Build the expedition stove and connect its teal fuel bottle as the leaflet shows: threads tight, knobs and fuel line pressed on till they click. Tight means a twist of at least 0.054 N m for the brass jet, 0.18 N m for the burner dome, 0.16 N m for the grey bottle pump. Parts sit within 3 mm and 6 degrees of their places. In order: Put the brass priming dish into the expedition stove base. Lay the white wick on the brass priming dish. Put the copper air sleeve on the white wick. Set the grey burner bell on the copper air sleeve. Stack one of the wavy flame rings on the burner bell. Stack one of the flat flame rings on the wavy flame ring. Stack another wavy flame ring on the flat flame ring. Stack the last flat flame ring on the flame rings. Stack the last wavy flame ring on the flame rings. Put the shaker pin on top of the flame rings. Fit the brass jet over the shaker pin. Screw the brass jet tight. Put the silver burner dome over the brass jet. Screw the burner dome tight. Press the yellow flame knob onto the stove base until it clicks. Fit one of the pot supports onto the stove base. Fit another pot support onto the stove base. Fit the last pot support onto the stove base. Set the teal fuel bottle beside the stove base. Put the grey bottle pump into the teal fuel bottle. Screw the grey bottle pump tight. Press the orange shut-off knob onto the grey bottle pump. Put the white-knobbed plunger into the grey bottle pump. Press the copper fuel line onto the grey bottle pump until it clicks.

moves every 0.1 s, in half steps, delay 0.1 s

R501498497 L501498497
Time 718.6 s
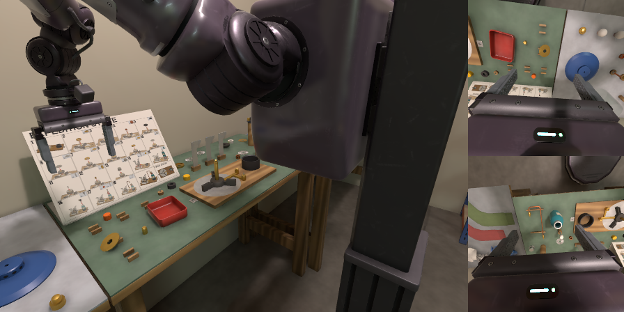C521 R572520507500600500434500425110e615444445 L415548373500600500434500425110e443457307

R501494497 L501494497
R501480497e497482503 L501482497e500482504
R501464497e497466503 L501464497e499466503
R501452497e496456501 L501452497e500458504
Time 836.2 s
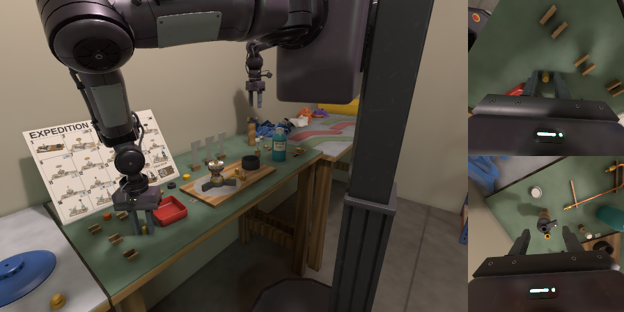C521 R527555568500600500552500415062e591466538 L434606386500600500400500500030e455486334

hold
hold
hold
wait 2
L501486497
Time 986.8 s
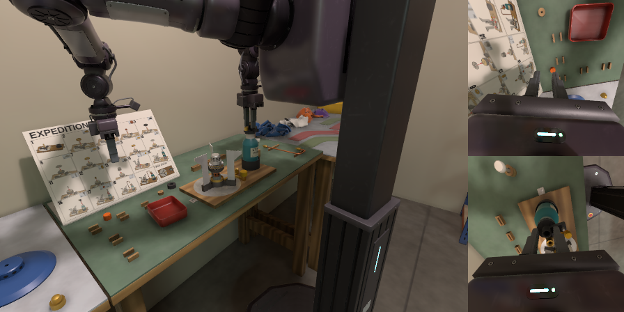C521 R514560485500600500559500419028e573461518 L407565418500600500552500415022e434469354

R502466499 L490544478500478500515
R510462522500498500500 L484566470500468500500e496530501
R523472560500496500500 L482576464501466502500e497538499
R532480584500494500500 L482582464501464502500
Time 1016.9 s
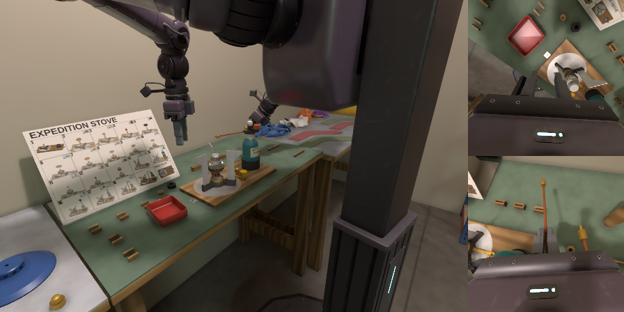C521 R509571512442577526542501591005e619486503 L459555424500600500510500599033e432459361

R476472471484508470500e400470523
R476480466484508468500
R480480463484508468500
R483480461484508470500
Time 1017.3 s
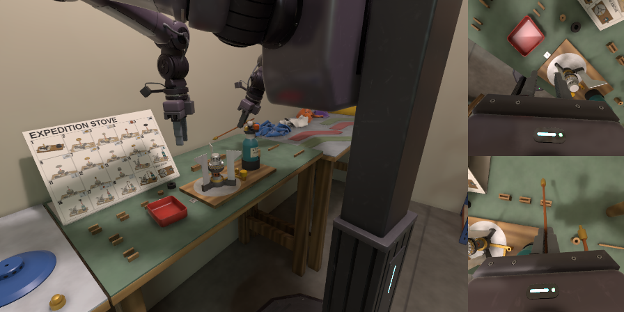C521 R504565506463591519548501588005e599480508 L458555424500600500510500599033e432459361

R485478461482508470500
R488480457482508468500e408472488 Le500502504
R492478456482506470500e411462480
R494478455480506471500e421464477
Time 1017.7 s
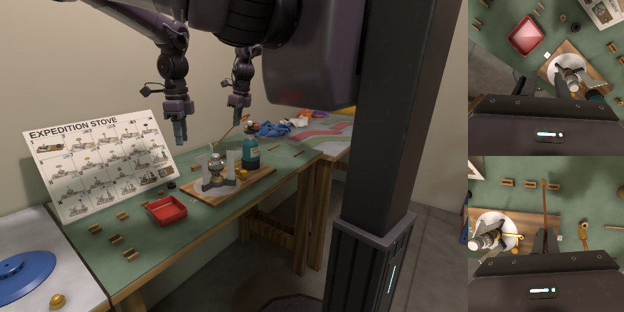C521 R500560497487599508553501585005e579475506 L458555424500600500510500599033e432460360

R496478455480508471500e423466471
R499478453481508473500e425466466
R503478452481506473500e431476464
R505476451479506474500e434478461
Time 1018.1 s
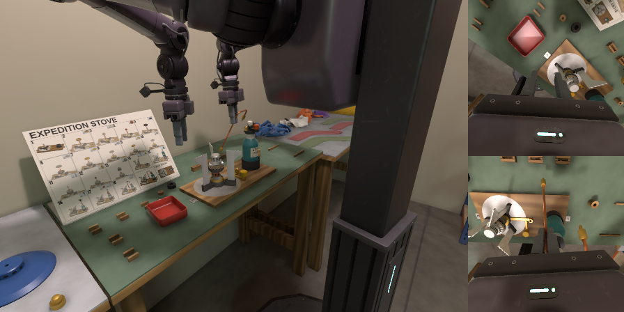C521 R499556487509599493558500581005e563467501 L458555424500600500510500599033e431460360

R507476450479508472500e433470453
R506480448479508472500e435470448
R508484448479506474500e436482445
R511498449479506474500e438498444
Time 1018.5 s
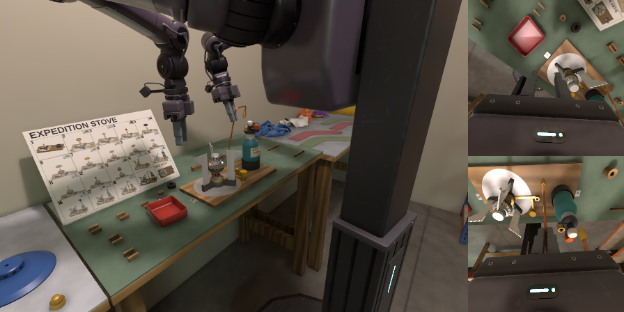C521 R499551476529593476563500578005e549461491 L458555424500600500510500599033e431460360

R510512453481508477500e442512447
R506520472487506488500e461516465
R507522489e481514484
R507516497500500500500
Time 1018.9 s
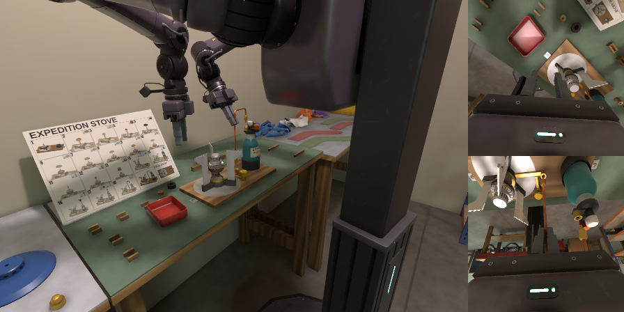C521 R500553467542583462566500575005e539461482 L458555424500600500510500599033e431459361

hold
hold
hold
hold
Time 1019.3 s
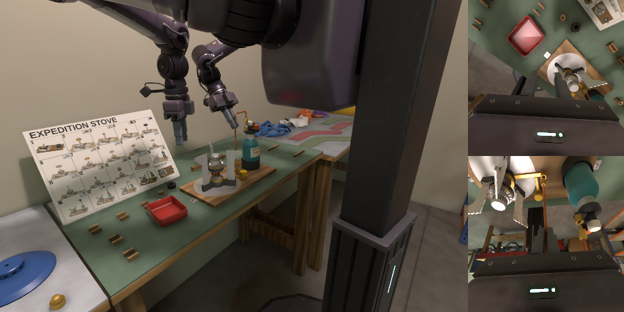C521 R500555467542583462566500575005e538462482 L458555424500600500510500599033e431460361

hold
R506498500
hold
R506498500
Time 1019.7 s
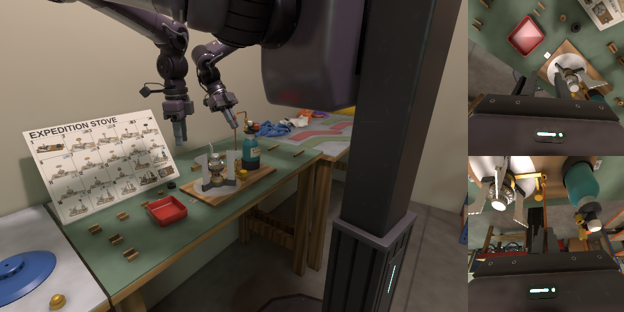C521 R500555467542583462566500575005e539462482 L458555424500600500510500599033e432460360

hold
hold
R504502499
R504508500
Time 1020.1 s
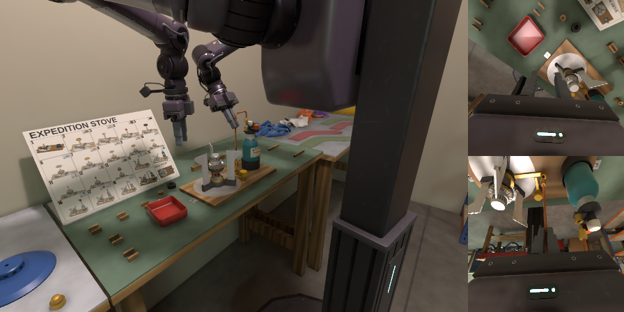C521 R500555467542583462566500575005e539462482 L458555424500600500510500599033e431460360

R506516500e490504491
R506520498e490506491
R504512499e493504492
hold
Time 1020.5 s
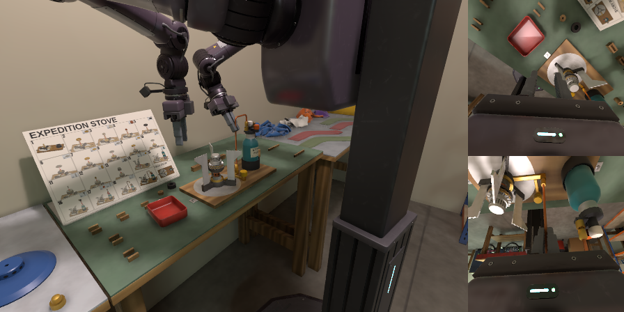C521 R500559467542583463566500575005e538463482 L458555424500600500510500599033e431459361

hold
hold
hold
R504506499
R504512499
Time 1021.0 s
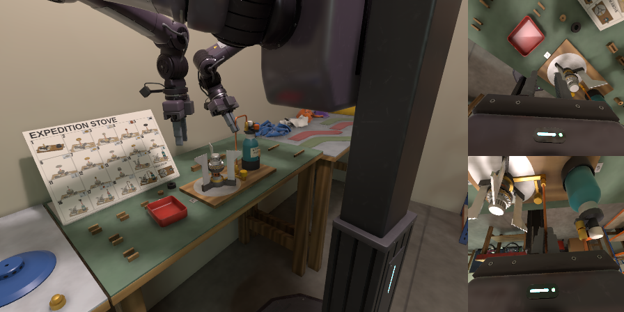C521 R500559467542583462566500575005e538463482 L458555424500600500510500599033e432460360

R506518498e493506494
R506522498e493506494
R506522498
hold
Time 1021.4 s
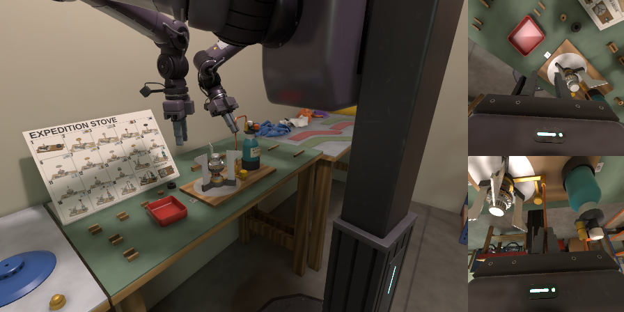C521 R500559467542582462567500574005e537462480 L459554424500600500510500599033e431460361

hold
hold
R506508498
R506496498
R506492498
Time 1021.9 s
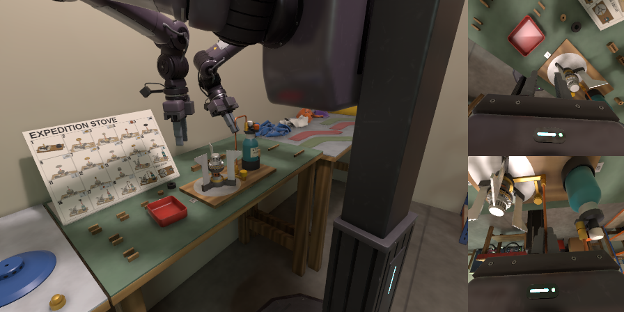C521 R500559467542582462567500575005e537462480 L458555424500600500510500599033e431460361

hold
hold
hold
R506494498
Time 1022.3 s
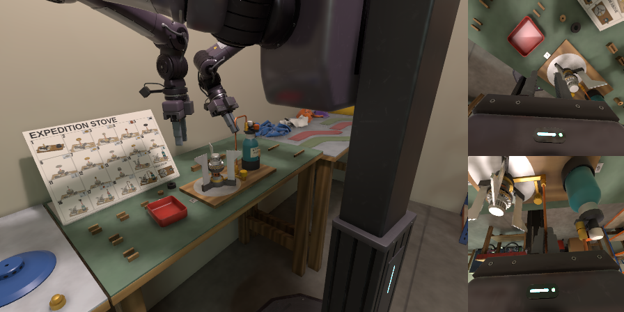C521 R500559467542582462566500575005e538462481 L458555424500600500510500599033e431460360

R506498498498500501517
hold
hold
hold
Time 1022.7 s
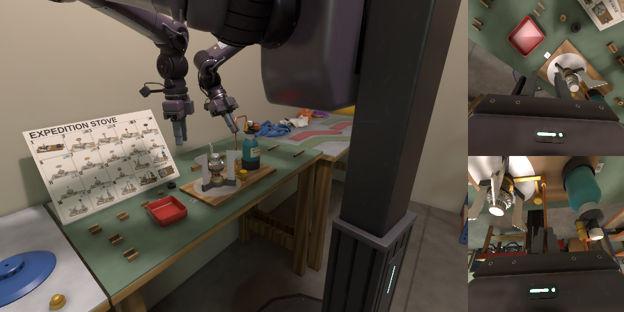C521 R500559467542582462566500575005e538462481 L458555424500600500510500599033e431459360

hold
hold
R503496501
R494476507
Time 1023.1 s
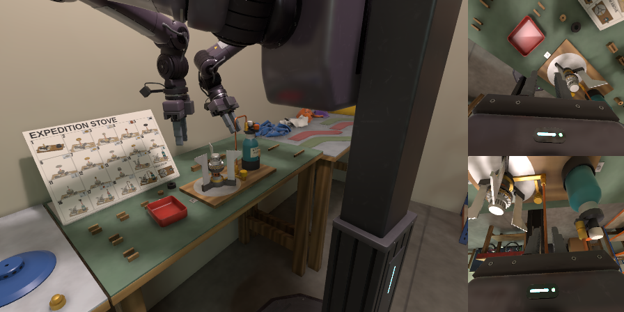C521 R500559467542582462566501575022e538462481 L458555424500600500510500599033e431460361

R484452515503500501500
R481440518506500504500e493454471
R483436517508500510500e509446484
R486432518515500518500
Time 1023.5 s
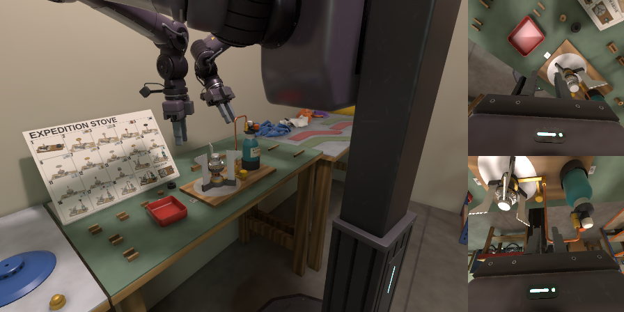C521 R496549470540584464566500575022e537455477 L458555424500600500510500599033e431460361

R486428518522500524500
R487432518523500526500
R489442515519500523500
R494466507511500513500
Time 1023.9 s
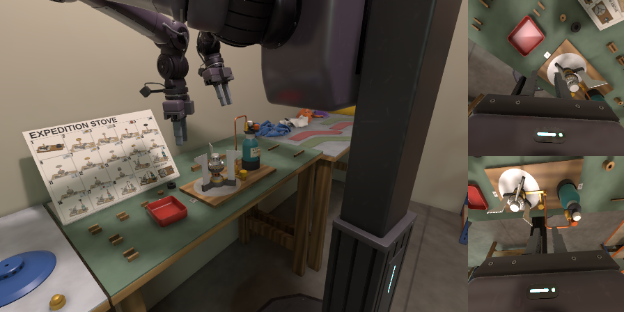C521 R492534475524595478566500575022e547442481 L458555424500600500510500599033e431460361

hold
hold
R502500499
hold
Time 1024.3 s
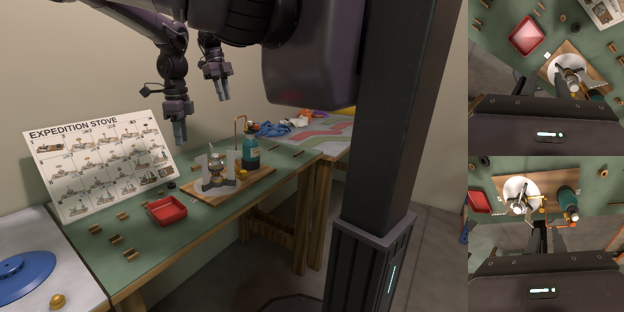C521 R491531475521596481566500575022e550439481 L458555424500600500510500599033e431460360

hold
hold
hold
hold
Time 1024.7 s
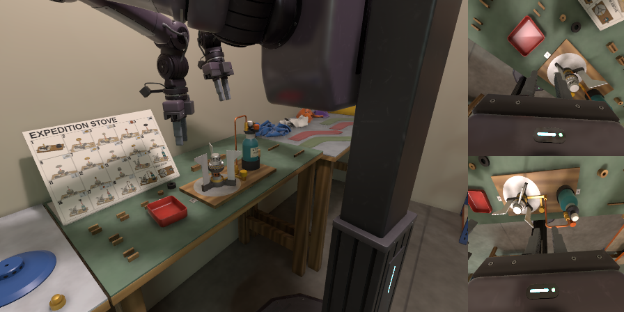C521 R491531475521596481566500575022e550439481 L458555424500600500510500599033e431460361

hold
hold
hold
hold
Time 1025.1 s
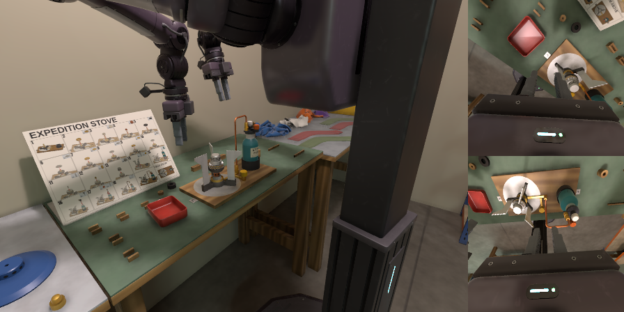C521 R491531475521596481566500575022e550439481 L458555424500600500510500599033e431460361

hold
hold
hold
hold
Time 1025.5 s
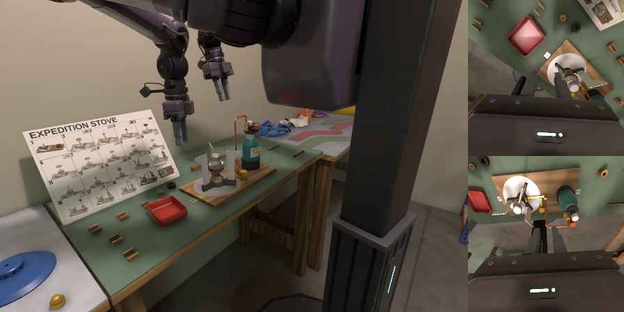C521 R491531475521596481566500575022e550439481 L458555424500600500510500599033e431460361

done
